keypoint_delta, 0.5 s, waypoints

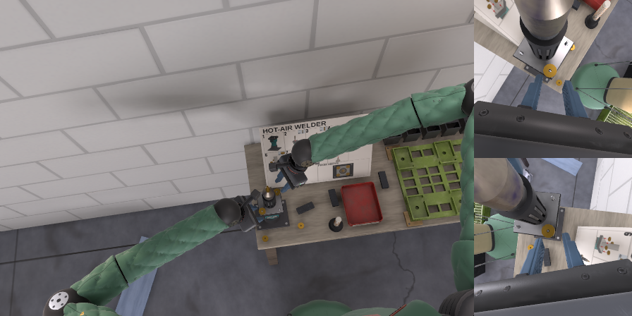R 0 1387 453, -38 91 -19, -45 0 90, 31. L -90 1387 349, 38 91 19, 45 1 -89, 34. Camera 1621, -11 92 37, 99 11 0

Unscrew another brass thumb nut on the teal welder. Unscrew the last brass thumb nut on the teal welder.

R489524487501499499500499499 L511524515501499499501500499
